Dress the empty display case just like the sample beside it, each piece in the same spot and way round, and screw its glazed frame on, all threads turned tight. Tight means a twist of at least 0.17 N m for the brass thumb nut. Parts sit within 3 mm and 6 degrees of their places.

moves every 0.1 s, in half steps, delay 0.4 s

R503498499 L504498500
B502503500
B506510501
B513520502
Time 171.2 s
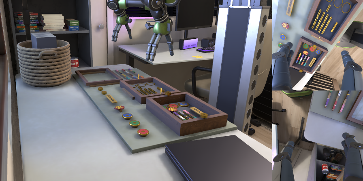C520 R481564683500600500432500427126t500425646i512574647m488574647e553501651 L529558526500600500568500573126t500575645i512426647m488426647e591469543

B519530502
R506494492 L508500492 B525539503
B529546504
B532550504
B533553504
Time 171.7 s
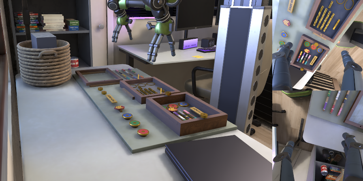C520 R482565674500600499432500427126t500425646i512574647m488574647e555501642 L531558518500600499568500573126t500575645i512426647m488426647e594468533

B534554504
B533553504
B532550504
B529546504
B525540504
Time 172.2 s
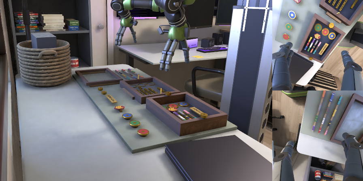C520 R491564639500600500433500426126t500425646i512574647m488574647e563501609 L542558483500600500567500574126t500575645i512426647m488426647e604469501

B520532503
B515523502
B508513501
hold
hold
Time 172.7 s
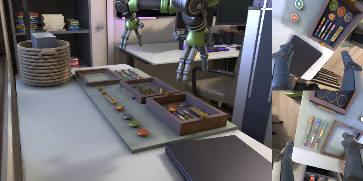C520 R497564611500600500434500425126t500425646i512574647m488574647e570501585 L550559456500600500566500575126t500575645i512426647m488426647e611469477

hold
hold
hold
hold
hold
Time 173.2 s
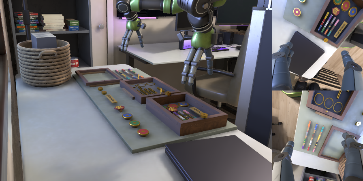C520 R498565607500600500434500425126t500425646i512574647m488574647e572501577 L552558452500600500566500575126t500575645i512426647m488426647e614469470

hold
hold
R488502493500506506500t500502500i500498500m500498500 L504498495497492501500t500497500i500503500m500503500
R474506480498512514500t500511500i500489500m500489500 L506502485495484502500t500489500i500511500m500511500
R455508462495520522500t500505502i500498501m500498501 L508506471490472504500t500488500i500512500m500512500
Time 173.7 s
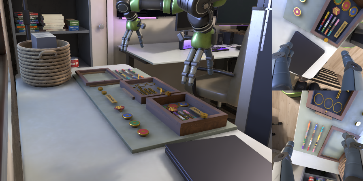C520 R499564606500600500434500424126t500425646i512574647m488574647e572501577 L552558451500600500566500575126t500575645i512426647m488426647e614469470

R443508450493526527500t500511503i500492502m500492502 L511508463488464504500t500489500i500511500m500511500
R436508445492532529500t500503499i500497499m500497499 L512508462487458505500t500489500i500511500m500511500
R437508443492534529500t500500498i500498499m500498499 L514506462487454505500t500489500i500511500m500511500
R437508443490536528500t500498497i500500498m500500498 L517504464489454506500t500489500i500511500m500511500
R441506443488538528500t500500499i500500499m500500499 L518502466490452504500t500489500i500511500m500511500
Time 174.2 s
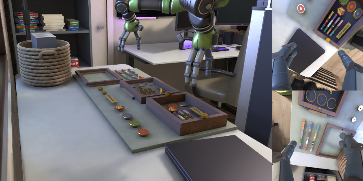C520 R493566602492600499429494430119t500432647i512568648m488568648e571500577 L552559448499600496557504582110t500564646i512437647m488437647e616471469

R447504441487540525500t500512502i500491501m500491501 L520500467491452505500t500489500i500511500m500511500
R451502441486542522500t500502500i500498500m500498500 L521500470492452503500t500489500i500511500m500511500
R456500440485542520500t500507501i500495501m500495501 L524500473494452504500t500489500i500512500m500512500
R459500442484542517500t500496499i500502499m500502499 L525498476496452505500t500497500i500502500m500502500
R464500442484544513500 L526494478498452506500t500493499i500505499m500505499
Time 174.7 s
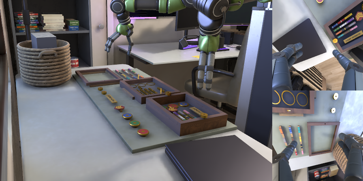C520 R479568590471596498417474451112t500435645i512564647m488564647e566499575 L555560440499599487527513595079t500548646i512453647m488453647e624478469

R468498441485544511500 L527494481498452506500t500497500i500504500m500504500
R474498442485544509500 L528492484500452504500t500495500i500505500m500505500
R479500441484544506500 L530490486500452504500t500496500i500503500m500503500
R485500442483546504500 L528488490502454505500t500486497i500509498m500509498
R485498442482546501500 L531488493505454504500t500496499i500503499m500503499
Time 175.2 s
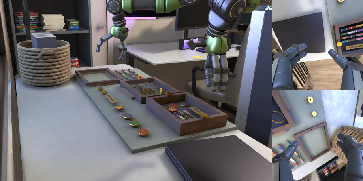C520 R468568576458591500410459486107t500438646i512561647m488561647e561497572 L560560434502599484488516598054t500536645i512464646m488464646e634486470

R492498442483546499500 L530486495507454505500t500502500i500500501m500500501
R496500442484544496500 L529484497508452506500i500497501m500497501
R500500442485544494500 L530484500508452506500
R503500441484544491500 L529482503510454506500
R508498440482544490500 L528480505512454507500
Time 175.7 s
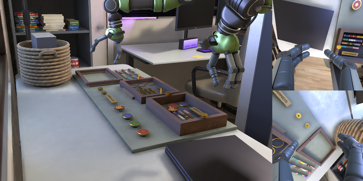C520 R464568565456590504412456517108t500437646i512562646m488562646e559496570 L565558432504599486458514590039t500527644i512471646m488471646e641491472

R510498439483544489500 L527478507512456507500
R515498439485542485500 L523480507510464506500
R517496438485542483500 L517482507508472506500
R520496437486540481500 L511490505
R522494436484540480500 L506494502504492502500
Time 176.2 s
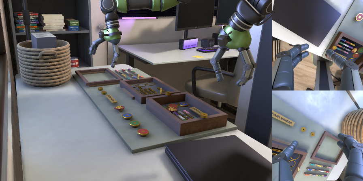C520 R464569553463593507421465550108t500437646i512562646m488562646e555494567 L570555432503600495430505571047t500532645i512468647m488468647e650496475

R527494435486540477500
R528492434486540477500
R530490434487538475500
R532490438487534475500
R529488447490528478500
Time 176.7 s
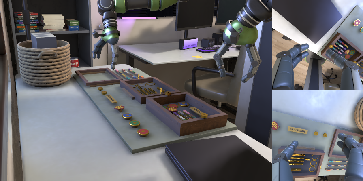C520 R468569538480598506438483577108t500437646i512562646m488562646e552492563 L573552433500600500419500559047t500532645i512468647m488468647e655498477

R524490458492522482500
R515492474496514490500
hold
hold
hold
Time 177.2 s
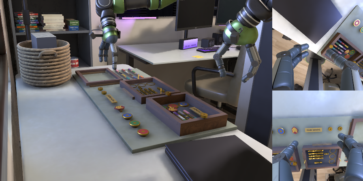C520 R474567526497600501457498590108t500437646i512562646m488562646e550490560 L573552433500600500419500559047t500532645i512468647m488468647e655498477

hold
hold
L504498500
R506496500 L506498500
hold
L506498500
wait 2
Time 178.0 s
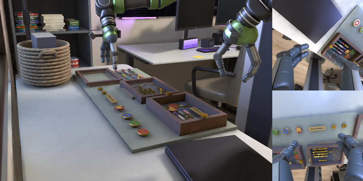C520 R475567524500600500459500591108t500437646i512562646m488562646e550490560 L573552433500600500419500559047t500532645i512468647m488468647e655498477

hold
L503500499
R502506501e494506498 L503508499e498508499
R504520502e494520498 L503522499e498522499
R504538502e494536498 L502538501e498538499
R503552499e494544498 L502554501e498548499
R503560499e493548497 L502560501e498552499
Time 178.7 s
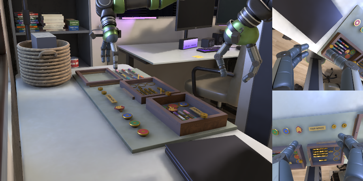C520 R475567524500600500459500591108t500437646i512562646m488562646e551491560 L573552433500600500419500559047t500532645i512468647m488468647e655498477

R503558499e493548497 L502560501e498552499
R502554501e494548498 L504554502e498552499
R504550502e496550498 L504552502e498552499
R504548502e496550498 L504550500e498552499
R504548502e496550498 L503550499e498552499
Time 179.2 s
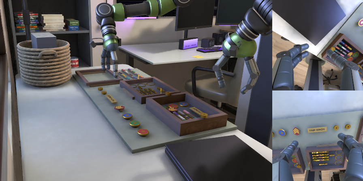C520 R475578524500600500459500591108t500437646i512562646m488562646e550500560 L573563433500600500419500559047t500532645i512468647m488468647e655508477

R503546499e496550498 L503548499e498552499
R503540499e498552499 L502540501e498552499
R503524499e500540500 L502526501e498540499
hold
hold
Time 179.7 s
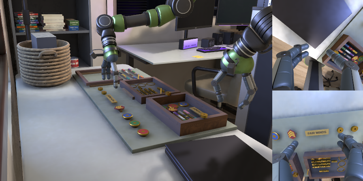C520 R475589524500600500459500591108t500437646i512562646m488562646e550511560 L573575433500600500419500559047t500532645i512468647m488468647e655519477

hold
R504510502
R503522499
R503530499
R501530498500500500500
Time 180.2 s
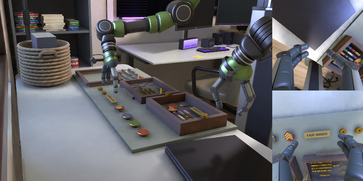C520 R475592524500600500459500591108t500437646i512562646m488562646e551516560 L573578433500600500419500559047t500532645i512468647m488468647e655524477

R503522499
L504498500
hold
R504498502500500500500
hold
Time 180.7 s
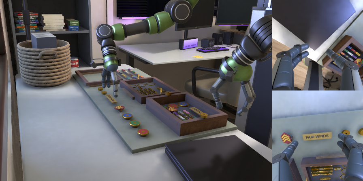C520 R475598524500600500459500591108t500437646i512562646m488562646e548515559 L573578433500600500419500559047t500532645i512468647m488468647e655524477

hold
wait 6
R501512498
R502528496
R502534496
R503530497
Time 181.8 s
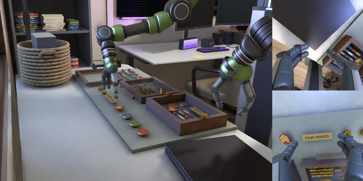C520 R475598524500600500459500591108t500437646i512562646m488562646e548515559 L573578433500600500419500559047t500532645i512468647m488468647e655524477

R503522499
R503518499
hold
hold
hold
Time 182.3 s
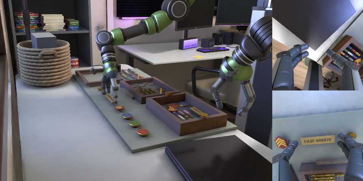C520 R475604523500600500459500591108t500437646i512562646m488562646e545512558 L573578433500600500419500559047t500532645i512468647m488468647e655524477

R504498502
Rt500504500i500494500m500494500
hold
Rt500504499i500494500m500494500
Rt500504499i500494500m500494500
Rt500505500i500499500m500499500
Rt500502501i500498501m500498501
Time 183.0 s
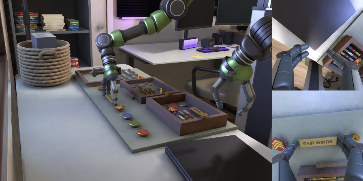C520 R475606523500600500459500591103t500439646i512559646m488559646e543511558 L573578433500600500419500559047t500532645i512468647m488468647e655524477

Rt500506501i500495501m500495501
Rt500509501i500491501m500491501
Rt500510501i500491501m500491501
Ri500491501m500491501
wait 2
R506484500499500502500
R511470505497500503500
R525452513494500508500
R545442523494500515500
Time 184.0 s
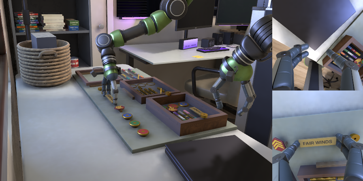C520 R475606523500600500459500591095t500443645i512556647m488556647e543511558 L573578433500600500419500559047t500532645i512468647m488468647e655524477

R573448537494500515500
R596460551495500511500
R612478560
R618490564498500504500
R621496563
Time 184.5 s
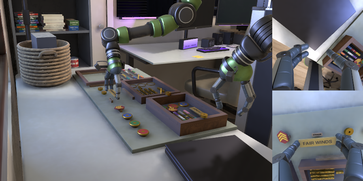C520 R479599525495600497459500591095t500443645i512556647m488556647e554518561 L573578433500600500419500559047t500532645i512468647m488468647e655524477

R623498564
R621498563
R620500565501500498500
R617504562502500494500
R608508558504500491500
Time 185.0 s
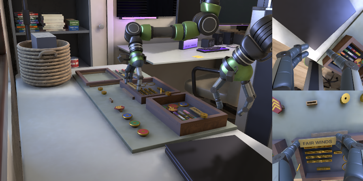C520 R505595539490599495459501591095t500443645i512556647m488556647e588530570 L573578433500600500419500559047t500532645i512468647m488468647e655524477

R587516545507500488500
R562522532509500484500
R537526520
R520526510504500491500
R508518506
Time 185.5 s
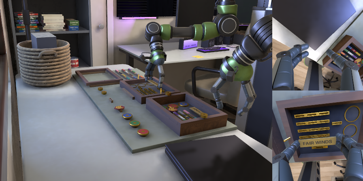C520 R526596551493600496459501591095t500443645i512556647m488556647e607530572 L574578433500600500419500559047t500532645i512468647m488468647e655524477

hold
hold
hold
hold
hold
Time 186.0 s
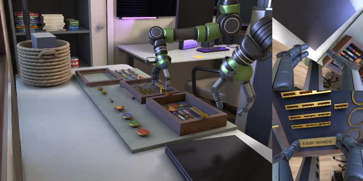C520 R533601554500600500459500591095t500443645i512556647m488556647e611530572 L573578433500600500419500559047t500532645i512468647m488468647e655524477

hold
R500500500
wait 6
R502504501
R503508503501500498500
R503512503
R502512501
R502508501
hold
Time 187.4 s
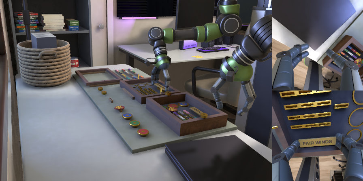C520 R533602554500600500459500591095t500443645i512556647m488556647e610530572 L574578433500600500419500559047t500532645i512468647m488468647e655524477

hold
R502498501
hold
hold
hold
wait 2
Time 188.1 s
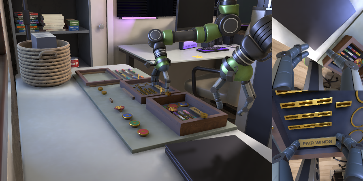C520 R533604555501600500459500591096t500443645i512556647m488556647e610530572 L574578433500600500419500559047t500532645i512468647m488468647e655524477

Rt500505500i500496500m500496500
Rt500499500i500500501m500500501
Rt500499500i500502500m500502500
Rt500497500i500503500m500503500
Rt500497500i500504500m500504500
Rt500496500i500504500m500504500
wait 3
R502498501
R502496501
R502494501
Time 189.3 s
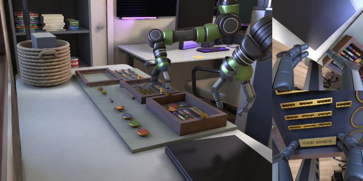C520 R533604555501600500459500591107t500437645i512561647m488561647e610530572 L574578433500600500419500559047t500532645i512468647m488468647e655524477

hold
R502496501
hold
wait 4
R500486500t500509500i500493500m500493500
R499472497499500502500t500513500i500489500m500489500
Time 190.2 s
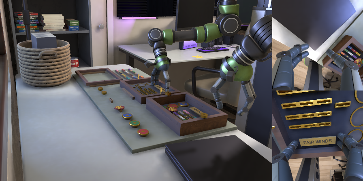C520 R533603555501600500459500591107t500437645i512561647m488561647e610530572 L574578433500600500419500559047t500532645i512468647m488468647e655524477

R494452489497500507500t500512500i500489500m500489500
R484440476495500513500t500512500i500489500m500489500
R464436452494500515500t500512500i500489500m500489500
R444444431494500515500t500512500i500489500m500489500
R428462412t500512500i500489500m500489500
R420480400t500512500i500488500m500488500
R416492394t500505500i500488500m500488500
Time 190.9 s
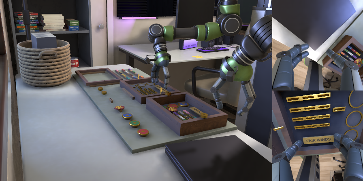C520 R531595552497600498459500591078t500453645i512548647m488548647e611530572 L574578433500600500419500559047t500532645i512468647m488468647e655524477

R415496393t500505500i500495500m500495500
R415498393t500501500
R415498393t500505499i500498499m500498499
R416498394t500502500i500497500m500497500
R418500394t500503499i500497499m500497499
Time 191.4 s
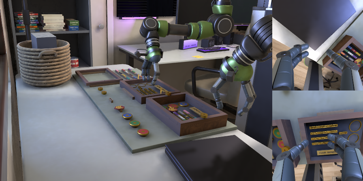C520 R515589533492600497459500591046t500468645i512531647m488531647e594530570 L573578433500600500419500559047t500532645i512468647m488468647e655524477

R423512403501500498500t500500501i500499500m500499500
R432528413503500493500
R447542435505500489500
R465546455504498486500
R481540477
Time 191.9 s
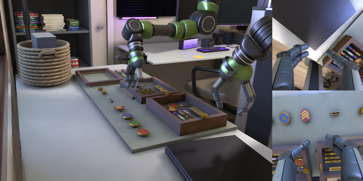C520 R497590510492600497459500591040t500472645i512528646m488528646e571526560 L574578433500600500419500559047t500532645i512468647m488468647e655524477

R494532489502500494500
R501518498
hold
hold
hold
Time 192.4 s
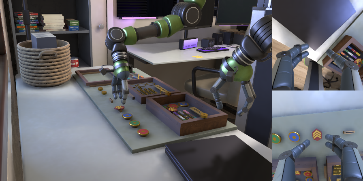C520 R487598499499600500459500591040t500471646i512528646m488528646e556517551 L573578433500600500419500559047t500532645i512468647m488468647e655524477

hold
hold
hold
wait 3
R502510501
R502520501
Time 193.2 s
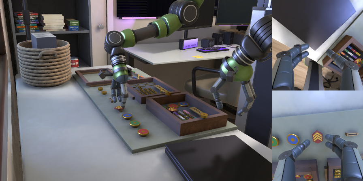C520 R487600498500600500459500591040t500471646i512528646m488528646e554516550 L573578433500600500419500559047t500532645i512468647m488468647e655524477

R502524501
R504520500
R503514499
R504512500
R502506501
hold
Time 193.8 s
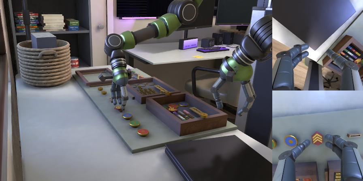C520 R487604499500600500459500591040t500471646i512528646m488528646e552515549 L573578433500600500419500559047t500532645i512468647m488468647e655524477

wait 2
Rt500506499i500495500m500495500
hold
Rt500506500
Rt500505500i500495500m500495500
Rt500499500i500495500m500495500
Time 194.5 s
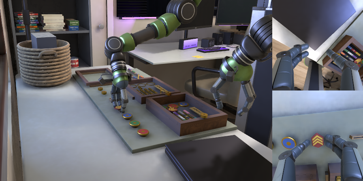C520 R487606498500600500459500591040t500471646i512528646m488528646e551514549 L573578433500600500419500559047t500532645i512468647m488468647e655524477

Ri500499500m500499500
Rt500505498i500498499m500498499
Rt500510498i500497499m500497499
Rt500512497i500495498m500495498
Rt500510497i500494498m500494498
hold
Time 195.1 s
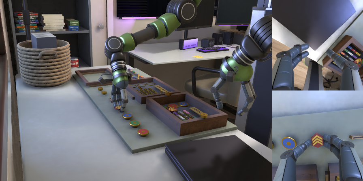C520 R487606499500600500459500591030t500475645i512523647m488522647e551514549 L573578433500600500419500559047t500532645i512468647m488468647e655524477

hold
Rt500508498
R504496502499500502500
R505486504
R505472509498500504500
R511454526495500511500
R519442547491500516500
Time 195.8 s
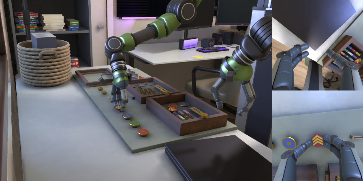C520 R487606498500600500459500591028t500478645i512522646m488522646e551514549 L574578433500600500419500559047t500532645i512468647m488468647e655524477

R530448578494500515500
R539462603495500511500
R544480618
R545492625
R545496625
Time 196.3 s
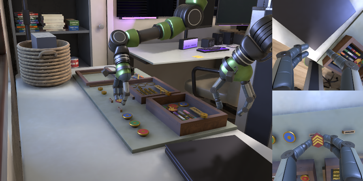C520 R489599503494600497459500591028t500478645i512522646m488522646e560520554 L573578433500600500419500559047t500532645i512468647m488468647e655524477

R546498628
R546498628
R547500626
R544504622504500495500
R540510612506500492500
